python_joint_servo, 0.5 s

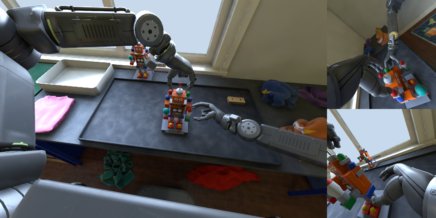R joints 64 65 -96 120 129 8 16, 463 -85 121, -2 94 -34, 100 2 0, 52, tips 13 7 104, 20 72 105, 5 71 105, -8 34 56, -18 33 50. L joints 113 34 -103 105 118 -50 -16, 462 -1 263, 0 1 -100, -17 99 0, 51, tips 12 -8 104, 20 -71 106, 5 -72 106, -8 -34 56, -18 -32 50. Torso joints 613. Base. Camera 128 10 556, 61 9 -79, 14 -99 0
right.servo_j([1.118, 1.135, -1.681, 2.092, 2.246, 0.141, 0.274])
right.gripper.move(0.052)
right.move_thumb(0.013, 0.007, 0.104)
right.move_index(0.020, 0.072, 0.105)
right.move_middle(0.005, 0.071, 0.105)
right.move_ring(-0.008, 0.034, 0.056)
right.move_little(-0.018, 0.033, 0.050)
left.servo_j([1.980, 0.585, -1.798, 1.828, 2.061, -0.869, -0.279])
left.gripper.move(0.051)
left.move_thumb(0.012, -0.008, 0.104)
left.move_index(0.020, -0.071, 0.106)
left.move_middle(0.005, -0.072, 0.106)
left.move_ring(-0.008, -0.034, 0.056)
left.move_little(-0.018, -0.032, 0.050)
torso.move(0.613)
base.move(0.000, 0.000, 0.000)

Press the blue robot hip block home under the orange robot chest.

right.servo_j([1.127, 1.135, -1.688, 2.093, 2.252, 0.142, 0.271])
right.move_ring(-0.008, 0.033, 0.056)
left.servo_j([2.374, 0.397, -2.125, 2.066, 1.493, -0.808, 1.290])
left.gripper.move(0.052)
left.move_thumb(0.013, -0.007, 0.104)
left.move_index(0.020, -0.072, 0.106)
left.move_little(-0.018, -0.033, 0.050)
torso.move(0.611)
